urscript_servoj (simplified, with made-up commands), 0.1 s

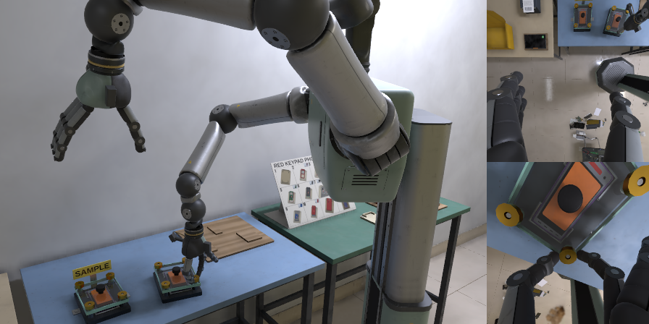R joints 78 29 -120 93 -55 -12 -92, 469 -168 842, 0 -1 -100, -42 -91 1, 24, tips 0 -22 145, 23 102 129, 0 20 147, -23 101 130. L joints 143 37 -124 86 -79 39 164, 591 258 1387, 20 -17 -97, -87 -49 -9, 126, tips 0 76 145, 23 -74 147, 0 -74 147, -23 -74 147. Torso joints 882. Base. Camera 337 1012 1588, -2 -96 -29, -100 1 1
right: servoj([1.3642, 0.5013, -2.0883, 1.6198, -0.9672, -0.2163, -1.6001])
right: rq_move(206)
right: set_thumb([0.000, -0.022, 0.145])
right: set_index([0.023, 0.102, 0.129])
right: set_middle([0.000, 0.020, 0.147])
right: set_ring([-0.023, 0.101, 0.130])
left: servoj([2.4954, 0.6469, -2.1624, 1.4960, -1.3742, 0.6851, 2.8621])
left: rq_move(0)
left: set_thumb([0.000, 0.076, 0.145])
left: set_index([0.023, -0.074, 0.147])
left: set_middle([0.000, -0.074, 0.147])
left: set_ring([-0.023, -0.074, 0.147])
set_torso([0.882])
set_base([0.000, 0.000, 0.0000])

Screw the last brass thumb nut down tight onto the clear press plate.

right: servoj([1.3475, 0.5103, -2.0625, 1.6150, -0.9818, -0.2234, -1.5246])
right: rq_move(238)
right: set_thumb([0.000, -0.016, 0.143])
right: set_index([0.023, 0.098, 0.133])
right: set_middle([0.000, 0.011, 0.144])
right: set_ring([-0.023, 0.099, 0.131])
left: servoj([2.4950, 0.6471, -2.1618, 1.4969, -1.3739, 0.6846, 2.8632])
set_base([0.000, 0.000, 0.0001])
